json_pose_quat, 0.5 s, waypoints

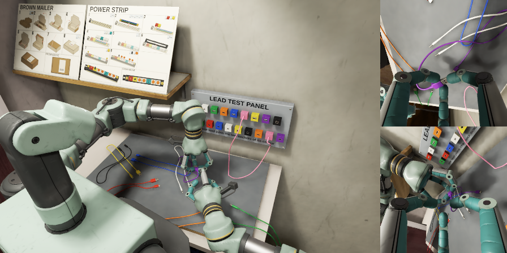R 454 6 152, 70 71 -9, -6 -7 -100, 26, tips 0 -21 132, 18 11 133, -18 10 133. L 515 67 112, -6 -7 -100, 69 72 -9, 16, tips 0 15 132, 15 -8 132, -14 -8 132. Base. Camera -73 -357 799, 66 50 -56, 57 -82 -6
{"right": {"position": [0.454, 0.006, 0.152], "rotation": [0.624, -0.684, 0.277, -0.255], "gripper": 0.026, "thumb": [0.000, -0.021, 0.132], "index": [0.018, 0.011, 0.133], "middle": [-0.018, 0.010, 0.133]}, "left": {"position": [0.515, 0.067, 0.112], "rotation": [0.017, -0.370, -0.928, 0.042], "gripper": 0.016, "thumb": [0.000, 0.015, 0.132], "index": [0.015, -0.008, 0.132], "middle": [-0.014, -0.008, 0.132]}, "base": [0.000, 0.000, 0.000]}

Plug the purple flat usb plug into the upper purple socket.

{"right": {"position": [0.449, 0.016, 0.150], "rotation": [0.625, -0.685, 0.276, -0.253], "middle": [-0.019, 0.010, 0.133]}, "left": {"position": [0.515, 0.067, 0.113], "rotation": [0.017, -0.371, -0.928, 0.042], "gripper": 0.002, "thumb": [0.000, 0.014, 0.131], "index": [0.011, -0.005, 0.129], "middle": [-0.010, -0.006, 0.130]}}
